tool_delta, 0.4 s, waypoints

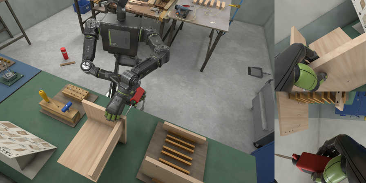R 39 733 564, 4 -65 -76, 79 49 -38, 36, tips 12 18 125, 21 68 125, 4 69 125, -12 69 122, -28 69 109. L -101 693 411, -20 98 -1, 40 9 91, 11, tips 17 -36 122, 20 -61 125, 5 -61 126, -12 -62 122, -27 -62 110. Base. Camera 1778, 4 77 64, 100 -6 0

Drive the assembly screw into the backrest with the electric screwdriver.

R506498507501501500485t506539487i499481494m501490497r500494498l501497500 L491508523495499496489t506456471i500529486m500517493r501507498l500505499 B500500500
